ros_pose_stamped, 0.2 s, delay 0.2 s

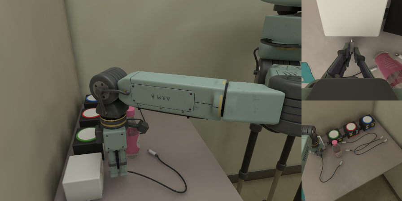R 768 73 53, 0 0 -100, -10 -100 0, 11. Base. Camera 792 509 464, -24 -87 -43, -96 27 -1
pose: {position: {x: 0.7676, y: 0.0727, z: 0.0526}, orientation: {x: -0.999, y: 0.049, z: -0.001, w: 0.000}}
gripper: {position: 0.0110}
base: {forward: 0.0000, left: 0.0000, turn_left: 0.000}

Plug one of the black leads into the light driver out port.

pose: {position: {x: 0.7801, y: 0.0704, z: 0.0522}, orientation: {x: -0.999, y: 0.049, z: -0.001, w: 0.000}}
gripper: {position: 0.0004}
base: {forward: -0.0001, left: 0.0001, turn_left: 0.000}
